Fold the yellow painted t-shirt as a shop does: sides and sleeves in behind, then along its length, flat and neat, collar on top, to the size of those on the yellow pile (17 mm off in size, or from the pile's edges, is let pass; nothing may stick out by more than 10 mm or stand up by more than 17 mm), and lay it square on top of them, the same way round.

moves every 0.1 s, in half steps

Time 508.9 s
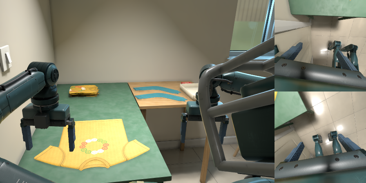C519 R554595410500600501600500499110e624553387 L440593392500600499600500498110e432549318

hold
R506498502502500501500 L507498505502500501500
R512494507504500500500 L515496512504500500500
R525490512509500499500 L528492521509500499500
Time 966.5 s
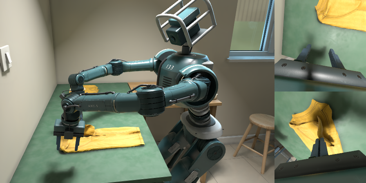C519 R433632510510596475501525597003e471578585 L433633451481597514597516520059e512565418

R498502482512522502500
R499502480512522502500
R498502482512522502500
R499504480512524502500
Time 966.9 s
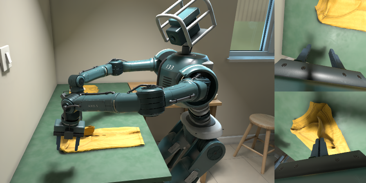C519 R433632506505598483516516597003e471576578 L433633451481597514597516520059e512564418

R499506480512524502500
R499506480511524504500
R499506480511524504500
R498506482509524505500e505490464
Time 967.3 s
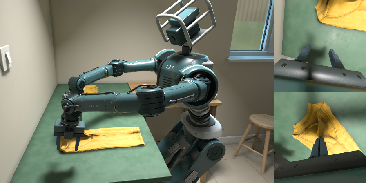C519 R433634501500600491534509594003e472575570 L433633451481597514597516520059e512564418

R500508483509522505500
R499508485507520505500
R500510483506520507500
R500512483506520507500
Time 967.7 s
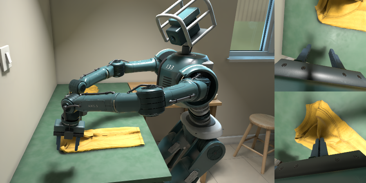C519 R433636498495600497548505587003e474574564 L433633451481597514597516520059e512564418

R499514485506520507500
R499516485506520507500
R499518485505518508500
R501518487505516508500
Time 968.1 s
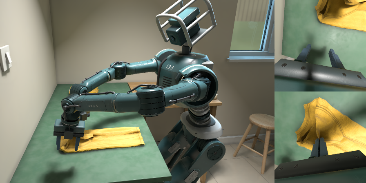C519 R432639494490599502560504580003e477576557 L433633451481597514597516520059e512564418

R501516487503514508500
R500512489502512505500
R500510494501510503500
R500508496501506503500
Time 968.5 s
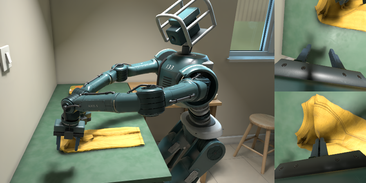C519 R433642492486599505567505574003e479577553 L433633451481597514597516520059e512564418

hold
hold
hold
hold
R501502498500502500500
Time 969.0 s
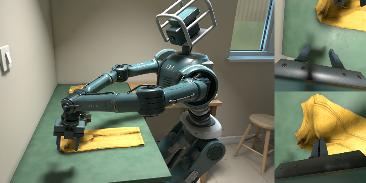C519 R432642492486599506568506573003e479578552 L433633451481597514597516520059e512564418

R504504495
R505506493501504503500
R505508491503504503500
R506510490504504501500
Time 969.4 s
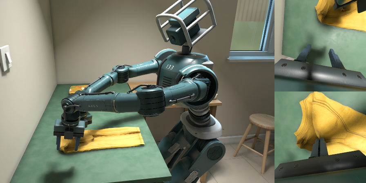C519 R434644490484599507570506571003e480578550 L433633451481597514597516520059e512564418

R505510491502504501500
R504508491501504503500
R503508493501504503500
R505508491503504503500
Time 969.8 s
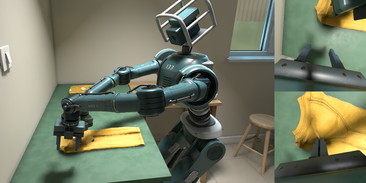C519 R434646489483598509572506569003e483580547 L433633451481597514597516520059e512564418

R505508491
R504506491501502503500
R503506493
R501504496500502500500
